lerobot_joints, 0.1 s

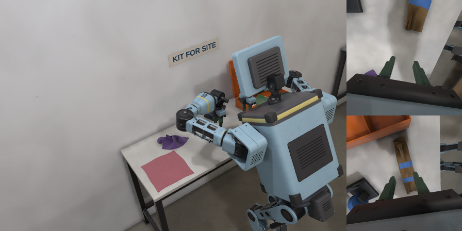R joints 116 36 -83 112 -88 96 -13, 455 -133 137, -1 0 -100, -100 2 1, 46. L joints 127 30 -95 107 -83 88 -15, 465 102 140, 1 1 -100, -100 3 0, 47. Torso joints 400. Base. Camera -696 933 1213, 75 -34 -56, -49 -86 -13
{"right_j1.pos": 116.4, "right_j2.pos": 35.7, "right_j3.pos": -83.0, "right_j4.pos": 111.6, "right_j5.pos": -87.9, "right_j6.pos": 96.2, "right_j7.pos": -13.1, "right_grip.pos": 41, "left_j1.pos": 126.7, "left_j2.pos": 29.9, "left_j3.pos": -95.0, "left_j4.pos": 107.2, "left_j5.pos": -82.8, "left_j6.pos": 87.9, "left_j7.pos": -15.1, "left_grip.pos": 43, "t1.pos": 399.7, "forward.pos": 0.0, "left.pos": 0.0, "turn_left.pos": 0.0}

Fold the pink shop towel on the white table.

{"right_j1.pos": 116.5, "right_j2.pos": 35.6, "right_j3.pos": -83.0, "right_j4.pos": 111.5, "right_j5.pos": -87.9, "right_j6.pos": 96.2, "right_j7.pos": -13.1, "right_grip.pos": 41, "left_j1.pos": 126.7, "left_j2.pos": 30.0, "left_j3.pos": -95.0, "left_j4.pos": 107.3, "left_j5.pos": -82.8, "left_j6.pos": 87.9, "left_j7.pos": -15.1, "left_grip.pos": 43, "t1.pos": 399.7, "forward.pos": -1.9, "left.pos": 31.7, "turn_left.pos": 0.0}
